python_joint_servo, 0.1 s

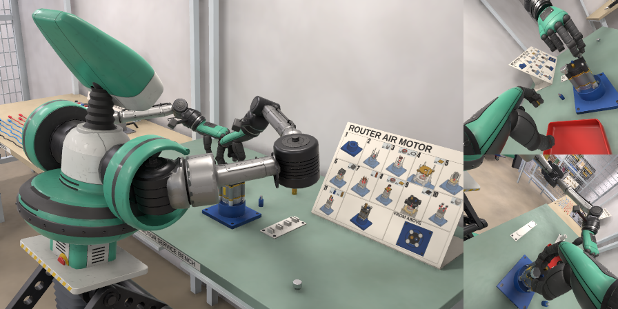R joints 107 39 -91 99 122 -66 -43, 450 -16 162, 0 -2 -100, -16 99 -2, 29, tips 15 25 124, 24 69 126, 6 69 125, -10 40 66, -21 39 60. L joints 77 58 -67 93 116 -50 -47, 567 144 121, 15 -31 -94, -37 87 -34, 68, tips 15 -5 125, 24 -88 125, 6 -88 125, -10 -40 66, -22 -39 60. Torso joints 228. Base. Camera -512 -1039 722, 64 68 -34, 73 -68 1
right.servo_j([1.874, 0.682, -1.584, 1.731, 2.122, -1.158, -0.755])
right.gripper.move(0.029)
right.move_thumb(0.015, 0.025, 0.124)
right.move_index(0.024, 0.069, 0.126)
right.move_middle(0.006, 0.069, 0.125)
right.move_ring(-0.010, 0.040, 0.066)
right.move_little(-0.021, 0.039, 0.060)
left.servo_j([1.348, 1.005, -1.166, 1.625, 2.030, -0.873, -0.815])
left.gripper.move(0.068)
left.move_thumb(0.015, -0.005, 0.125)
left.move_index(0.024, -0.088, 0.125)
left.move_middle(0.006, -0.088, 0.125)
left.move_ring(-0.010, -0.040, 0.066)
left.move_little(-0.022, -0.039, 0.060)
torso.move(0.228)
base.move(0.000, 0.000, 0.000)

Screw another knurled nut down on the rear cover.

right.servo_j([1.813, 0.525, -1.521, 1.501, 2.247, -1.456, -1.215])
right.move_index(0.024, 0.068, 0.125)
right.move_middle(0.006, 0.070, 0.124)
right.move_little(-0.021, 0.039, 0.059)
left.servo_j([1.351, 1.006, -1.165, 1.627, 2.031, -0.875, -0.813])
left.move_thumb(0.015, -0.004, 0.125)
left.move_little(-0.021, -0.039, 0.060)
torso.move(0.227)
